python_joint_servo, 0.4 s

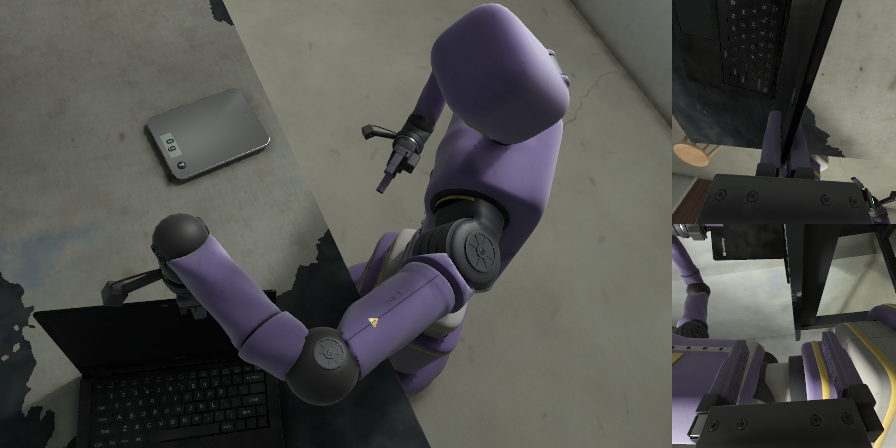R joints 46 60 -124 86 27 69 -92, 178 -124 11, 16 99 0, 1 0 -100, 68. L joints 122 65 -114 93 -86 97 58, 368 328 201, -10 16 -98, 52 -83 -19, 5. Torso joints 264. Camera 200 483 951, 4 -44 -90, -92 -36 14
right.servo_j([0.811, 1.041, -2.157, 1.500, 0.477, 1.210, -1.605])
right.gripper.move(0.068)
left.servo_j([2.131, 1.136, -1.990, 1.626, -1.506, 1.687, 1.010])
left.gripper.move(0.005)
torso.move(0.264)

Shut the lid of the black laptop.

right.servo_j([0.813, 1.041, -2.157, 1.501, 0.477, 1.208, -1.603])
left.servo_j([2.150, 1.050, -1.972, 1.916, -1.410, 1.653, 1.385])
left.gripper.move(0.000)
